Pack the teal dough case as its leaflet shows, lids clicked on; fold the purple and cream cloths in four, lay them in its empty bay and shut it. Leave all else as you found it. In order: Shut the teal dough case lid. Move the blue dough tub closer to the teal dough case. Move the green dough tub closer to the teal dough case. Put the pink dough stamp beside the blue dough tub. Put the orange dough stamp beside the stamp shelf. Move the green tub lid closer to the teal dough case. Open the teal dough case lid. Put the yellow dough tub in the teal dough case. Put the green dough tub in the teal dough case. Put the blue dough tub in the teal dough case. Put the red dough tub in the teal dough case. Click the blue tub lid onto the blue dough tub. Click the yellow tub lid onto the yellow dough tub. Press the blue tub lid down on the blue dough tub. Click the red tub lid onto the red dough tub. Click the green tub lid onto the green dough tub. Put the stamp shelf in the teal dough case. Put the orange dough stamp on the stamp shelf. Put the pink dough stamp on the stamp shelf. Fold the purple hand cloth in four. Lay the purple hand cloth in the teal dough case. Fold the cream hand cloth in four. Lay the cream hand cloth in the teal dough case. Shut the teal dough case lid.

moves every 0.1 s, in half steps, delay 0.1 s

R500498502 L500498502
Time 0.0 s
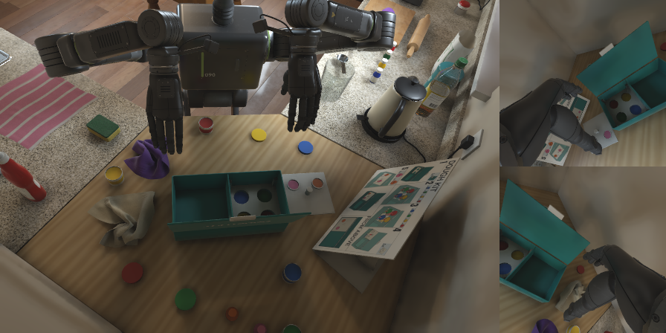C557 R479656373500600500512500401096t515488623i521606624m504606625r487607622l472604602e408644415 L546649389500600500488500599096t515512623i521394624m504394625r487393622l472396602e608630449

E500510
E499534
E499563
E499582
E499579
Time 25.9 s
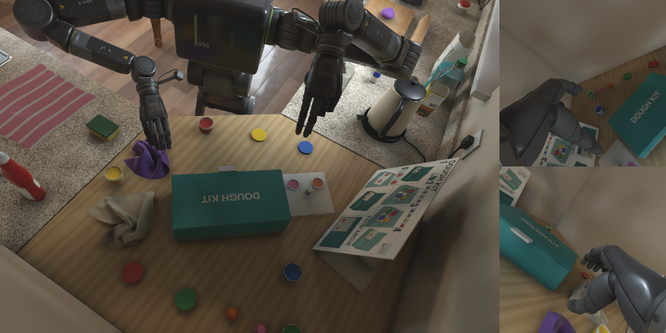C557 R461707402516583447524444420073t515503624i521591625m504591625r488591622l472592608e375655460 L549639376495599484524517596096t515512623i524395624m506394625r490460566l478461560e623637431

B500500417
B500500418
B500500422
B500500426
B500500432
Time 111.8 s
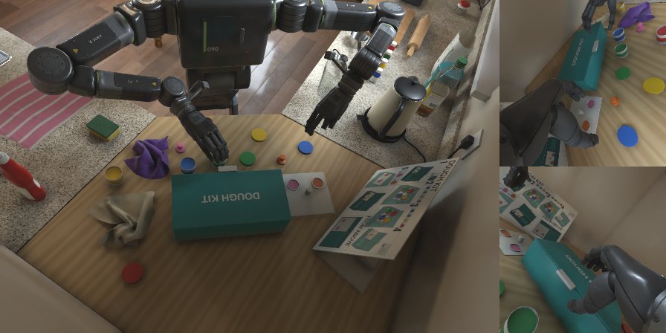C557 R503707393538583459556444438073t515503624i521591625m504591625r488591622l472592608e398655411 L583695418500600500570500572075t515498625i524409625m506408626r490460566l479461559e639653501

E378511
E407508
E443505
hold
hold
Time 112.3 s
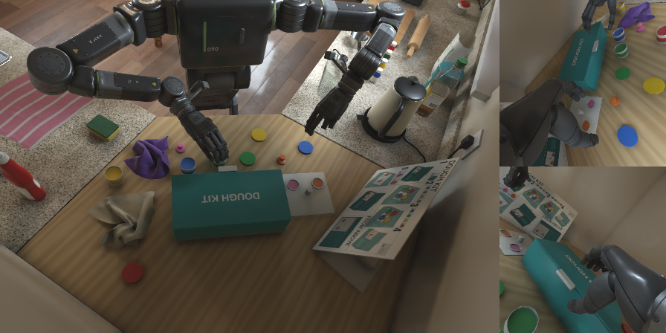C557 R503707393538583459556444438073t515503624i521591625m504591625r488591622l472592608e398655411 L583695418500600500570500572075t515498625i524409625m506408626r490460566l479461559e639653501

hold
hold
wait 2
R504506498496502498500t501501500r500498500l500499500
R508514497495504495500t501508500i500496500m500498500r500495500l500496501
R517526496489506491500t500503500i500498500r500499500
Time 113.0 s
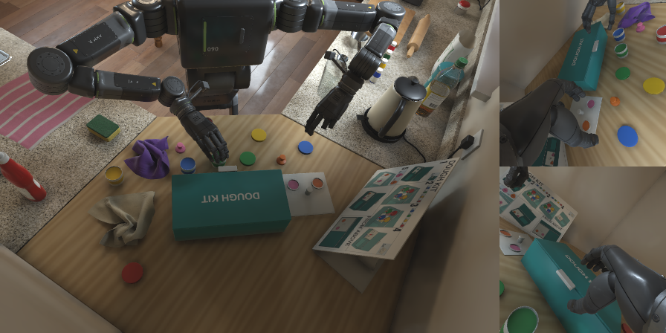C557 R503707393538583459555444439073t515503624i521591625m504591625r488591622l472592608e398655410 L583695418500600500570500572075t515498625i524409625m506408626r490460566l479461559e639653501

R523534495485508488500t500505500i500495500m500495500r500496500l500495501
R527540495483508488500i500495500m500495500r500495500
R527538493485510488500t500504500i500495500m500495500l500496500e549562480
R525532491487508490500t500503500i500495500m500495500r500496500e544548483
R524526489491506493500t500509500i500496500m500498500r500496500l500497500
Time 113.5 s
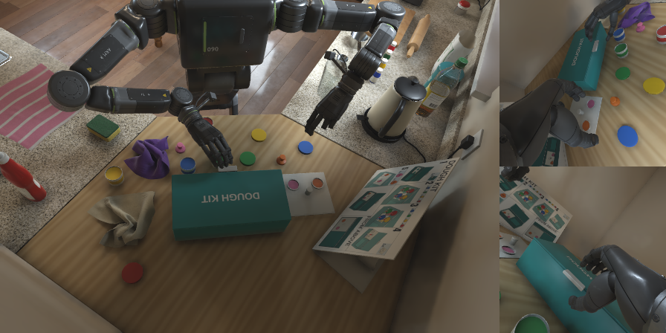C557 R509715391541575448547433442059t515510624i521584625m504585625r488584622l472585610e407669406 L583695418500600500570500572075t515498625i524409625m506408626r490460566l479461559e639653501

R520518482495502495500t501523497i500488499m500494500
R517510478t500502500i500497500m500496500r500497500l500497500
R515506478t500503500i500496500m500496500
R515504480t499491501i500502500m500498500r500498500l500498500
R512502481i500501500r500498500
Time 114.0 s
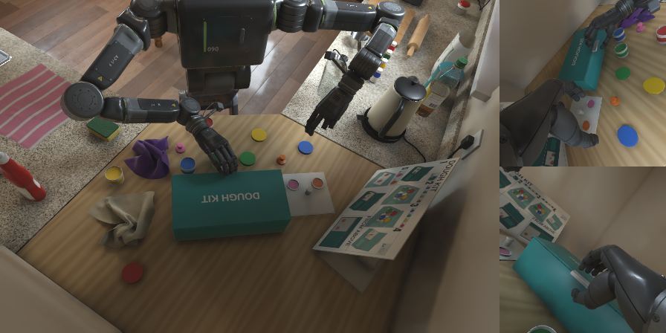C557 R514719387543571444543429444041t515521624i521576625m504578625r488579622l472580609e413674404 L583695418500600500570500572075t515498625i524409625m506408626r490460566l479461559e639653501

R510500483t500496500i500501500m500499500l500499500
R508500485t500499500e513494494
R505498491
hold
R498498498
